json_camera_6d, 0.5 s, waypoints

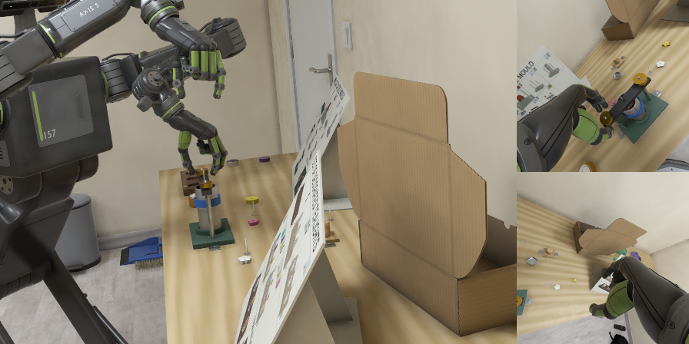R -109 -148 1293, 3 98 18, 92 4 -40, 39, tips 15 10 125, 15 83 125, 6 44 74, -10 41 66, -22 39 59. L -126 -7 1587, 9 97 24, -98 5 19, 36, tips 15 -21 124, 24 -73 126, 6 -72 125, -10 -40 66, -21 -39 60. Base. Camera 525, -10 -96 -25
{"right": {"position": [-0.109, -0.148, 1.293], "rotation": [0.397, -0.174, 0.901, 0.917, 0.041, -0.396], "gripper": 0.039, "thumb": [0.015, 0.010, 0.125], "index": [0.015, 0.083, 0.125], "middle": [0.006, 0.044, 0.074], "ring": [-0.010, 0.041, 0.066], "little": [-0.022, 0.039, 0.059]}, "left": {"position": [-0.126, -0.007, 1.587], "rotation": [-0.170, 0.249, -0.954, -0.981, 0.051, 0.188], "gripper": 0.036, "thumb": [0.015, -0.021, 0.124], "index": [0.024, -0.073, 0.126], "middle": [0.006, -0.072, 0.125], "ring": [-0.010, -0.040, 0.066], "little": [-0.021, -0.039, 0.060]}, "base": [0.000, 0.000, 0.000]}

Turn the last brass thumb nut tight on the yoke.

{"right": {"position": [-0.110, -0.149, 1.292], "rotation": [0.397, -0.176, 0.901, 0.917, 0.040, -0.396], "gripper": 0.039, "thumb": [0.015, 0.010, 0.125], "index": [0.015, 0.084, 0.125], "middle": [0.006, 0.044, 0.074], "ring": [-0.010, 0.041, 0.066], "little": [-0.021, 0.039, 0.059]}, "left": {"position": [-0.127, -0.006, 1.587], "rotation": [0.775, 0.082, -0.627, -0.625, 0.255, -0.738], "gripper": 0.025, "thumb": [0.015, -0.025, 0.125], "index": [0.024, -0.065, 0.126], "middle": [0.006, -0.066, 0.125], "ring": [-0.010, -0.040, 0.065], "little": [-0.021, -0.039, 0.060]}, "base": [0.000, 0.000, 0.000]}
